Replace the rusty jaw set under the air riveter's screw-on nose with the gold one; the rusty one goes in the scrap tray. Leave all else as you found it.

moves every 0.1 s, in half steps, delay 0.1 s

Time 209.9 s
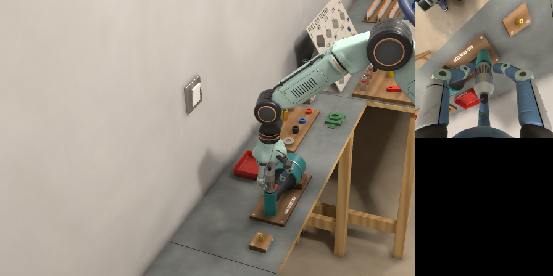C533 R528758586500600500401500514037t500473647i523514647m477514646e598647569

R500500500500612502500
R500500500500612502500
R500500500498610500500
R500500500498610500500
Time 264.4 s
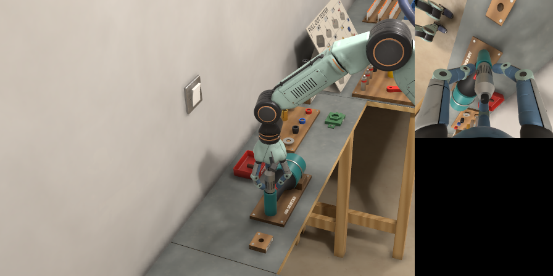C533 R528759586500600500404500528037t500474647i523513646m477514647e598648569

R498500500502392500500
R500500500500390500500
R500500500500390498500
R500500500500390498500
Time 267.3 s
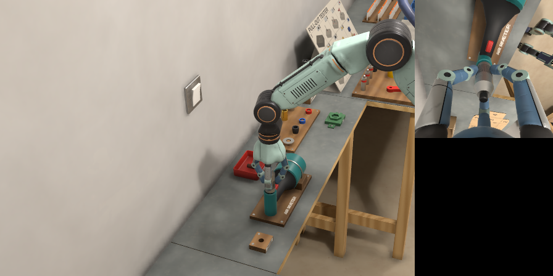C533 R527759586500600500569500428024t500480647i518510647m484511647e598647569

R500500500498608500500t500514493i484491491m515488490
R500500500498610501500t500516493i482490490m517487489
R500500500500610502500
R500498500500612500500t500516493
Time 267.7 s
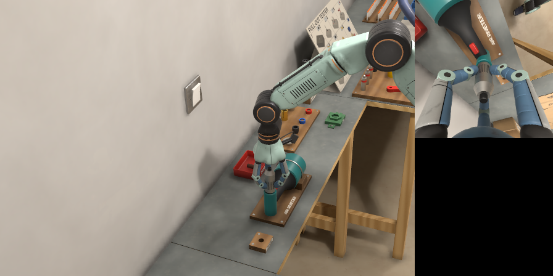C533 R527759586500600500484500401024t500480647i517510646m483510646e598648569

R500500500498612500500
R500500500498610501500
R502498500500608502500
R500500498500610500500
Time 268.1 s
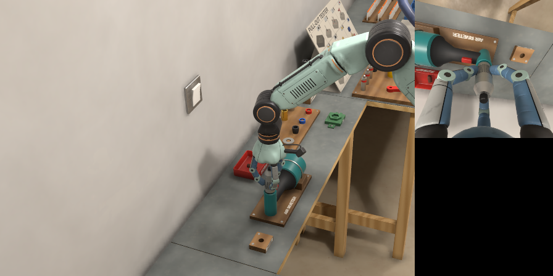C533 R527759586500600500416500445024t500480647i517510646m483510646e598648569

R500500498498612500500
R500500500498612501500
R500500500500610502500m518486489
R500498500500608502500
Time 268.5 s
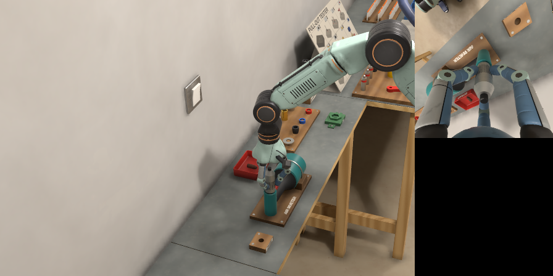C533 R527759586500600500403500526024t500480647i517510646m483510646e598648569

R500500500500610500500
R500500500500612500500
R500500500500610502500
R500500500500610502500
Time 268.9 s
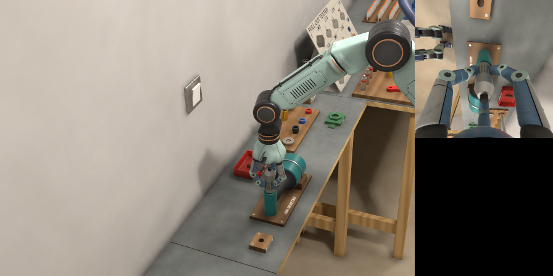C533 R527759586501600500444500583024t500480647i517510646m483510647e598648569

R500500500500610502500
R500500500500610502500
R500500500500612502500
R500500500500610500500
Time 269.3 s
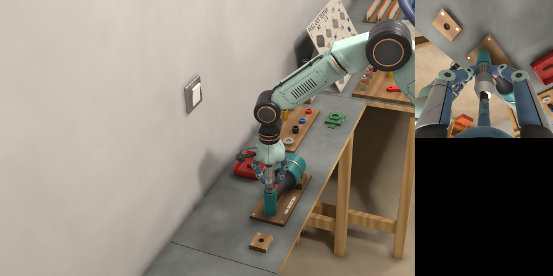C533 R527759586500600500524500597024t500480647i517510646m483510646e598648569

R500500500500610500500i482490490m517485489
R500500500500610502500
R500500500500608502500
R500500500500592500500
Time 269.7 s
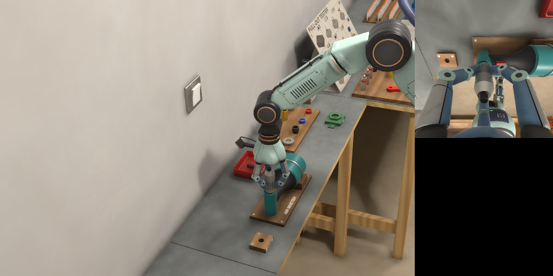C533 R527759586500600500592500538024t500480647i517511646m483510646e598648569

R500500500500568500500
R500500500500538500500
R500498500500514500500
hold
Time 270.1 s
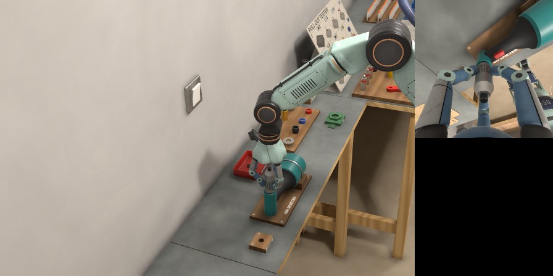C533 R527759586500600500600500497024t500480647i517511646m482509646e598648569

hold
R500500500500498500500t500512495i487491493m514490492
R500500500500494500500t500504499i496497498m505496498
R500500500500472500500t500499500i501500500m499501500
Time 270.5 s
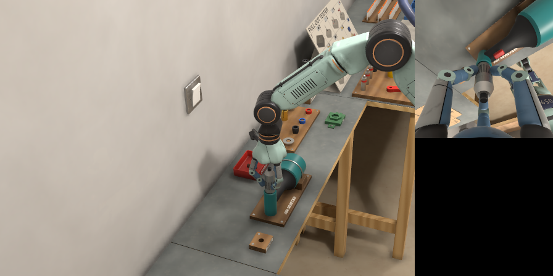C533 R527759586500600500600500497024t500480647i517511646m482509646e598648569

R500500500500444500500t500497500i503501500m497502500
R500500500500418498500t500495500i504502500m496503500
R500500500500400498500t500494500i506502500m496504500
R500500500500392500500t500496499i504501500
